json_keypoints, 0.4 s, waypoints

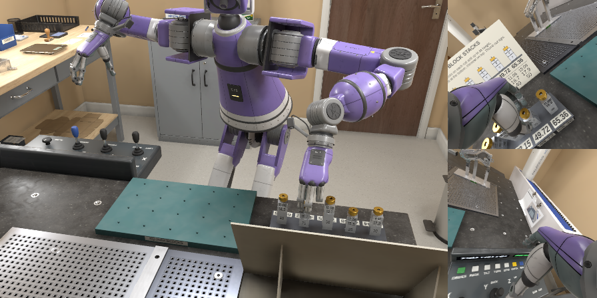R 350 -332 272, 0 0 -100, 95 -30 0, 96, tips 15 -12 123, 21 106 124, 4 106 125, -13 107 122. L 421 403 92, 0 1 -100, -98 -22 0, 34, tips 15 -22 125, 24 -72 126, 7 -72 125, -10 -40 66. Camera 1225 640 695, -76 -44 -48, -50 87 -1
{"right": {"points": [349.8, -332.5, 392.4, 294.9, -315.1, 272.2, 405.7, -349.6, 272.6], "thumb": [15.0, -12.0, 123.1], "index": [21.1, 105.6, 124.2], "middle": [4.0, 106.3, 125.3], "ring": [-12.5, 106.7, 121.6]}, "left": {"points": [421.1, 402.8, 211.9, 394.4, 397.5, 91.9, 447.5, 409.4, 91.9], "thumb": [15.5, -22.1, 124.6], "index": [24.0, -71.5, 125.6], "middle": [6.6, -71.6, 125.1], "ring": [-10.1, -40.4, 65.9]}}

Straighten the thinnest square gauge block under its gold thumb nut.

{"right": {"points": [350.0, -332.5, 392.3, 295.0, -315.3, 272.1, 405.8, -349.7, 272.5]}, "left": {"points": [421.1, 402.9, 200.1, 394.1, 398.7, 80.1, 447.9, 408.2, 80.1], "thumb": [15.5, -21.6, 124.2], "middle": [6.6, -71.9, 124.7], "ring": [-10.1, -40.4, 66.0]}}
